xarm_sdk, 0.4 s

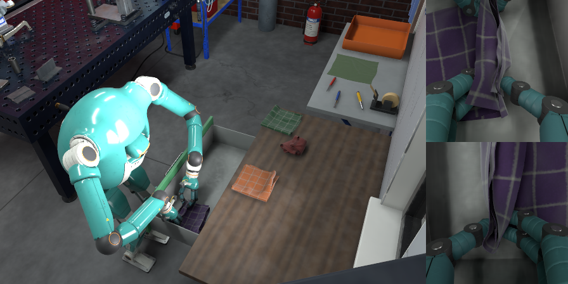R 330 -95 603, 7 16 -98, 100 5 7, 7, tips 0 -12 144, 12 12 146, -12 12 146. L 335 20 608, 0 -56 -83, -98 17 -12, 7, tips 0 12 145, 12 -11 146, -12 -12 146. Base. Camera 958 -872 2078, -32 64 -70, 91 42 -4
right.set_servo_cartesian([330.0, -94.9, 602.7, 175.7, -9.1, 93.6])
right.set_gripper_position(47)
right.move_thumb(0.0, -12.3, 144.5)
right.move_index(11.5, 12.0, 145.6)
right.move_middle(-11.5, 11.7, 146.1)
left.set_servo_cartesian([335.3, 20.4, 608.2, -171.8, -33.3, -104.5])
left.set_gripper_position(45)
left.move_thumb(0.0, 12.4, 144.6)
left.move_index(11.5, -11.3, 146.0)
left.move_middle(-11.5, -11.6, 146.2)
base.move(0.0, 0.0, 0.0)

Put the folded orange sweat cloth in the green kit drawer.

right.set_servo_cartesian([322.3, -94.6, 602.7, 176.6, -9.2, 93.5])
right.set_gripper_position(150)
right.move_thumb(0.0, -20.7, 145.5)
right.move_index(11.5, 19.6, 146.7)
right.move_middle(-11.5, 19.6, 146.5)
left.set_servo_cartesian([327.2, 20.3, 608.1, -172.8, -33.6, -104.0])
left.set_gripper_position(150)
left.move_thumb(0.0, 20.9, 145.6)
left.move_index(11.5, -19.6, 146.9)
left.move_middle(-11.5, -19.5, 146.8)
base.move(-0.1, 0.0, 0.0)
